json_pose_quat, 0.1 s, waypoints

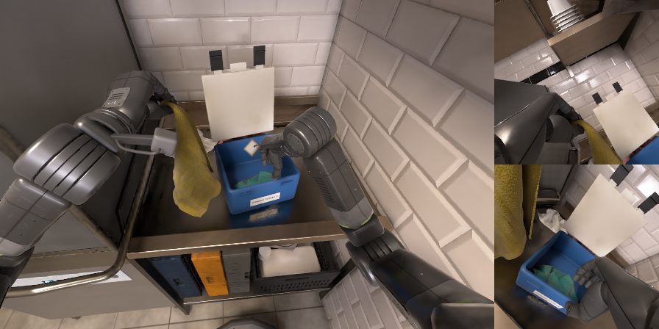R 467 -112 1045, 0 0 -100, 98 21 0, 40, tips 15 19 124, 21 74 126, 4 74 125, -13 75 121, -28 77 109. L 468 111 1251, 71 -25 -66, -68 -1 -73, 0, tips 15 -41 125, 22 -52 126, 3 -50 126, -12 -47 122, -28 -49 109. Base. Head -6 46. Camera 73 -7 1476, 69 -7 -72, -10 -100 0
{"right": {"position": [0.467, -0.112, 1.045], "rotation": [0.000, 0.628, 0.779, -0.001], "gripper": 0.040, "thumb": [0.015, 0.019, 0.124], "index": [0.021, 0.074, 0.126], "middle": [0.004, 0.074, 0.125], "ring": [-0.013, 0.075, 0.121], "little": [-0.028, 0.077, 0.109]}, "left": {"position": [0.468, 0.111, 1.251], "rotation": [0.200, -0.610, 0.676, -0.361], "gripper": 0.000, "thumb": [0.015, -0.041, 0.125], "index": [0.022, -0.052, 0.126], "middle": [0.003, -0.050, 0.126], "ring": [-0.012, -0.047, 0.122], "little": [-0.028, -0.049, 0.109]}, "base": [0.000, 0.000, 0.000], "head": [-0.098, 0.798]}

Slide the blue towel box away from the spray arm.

{"right": {"position": [0.465, -0.102, 1.002], "gripper": 0.041, "thumb": [0.015, 0.019, 0.125], "middle": [0.004, 0.075, 0.125], "ring": [-0.012, 0.074, 0.122]}, "left": {"thumb": [0.020, -0.080, 0.104], "index": [0.018, -0.028, 0.115], "middle": [0.005, -0.040, 0.120], "ring": [-0.012, -0.048, 0.122]}, "head": [-0.083, 0.800]}
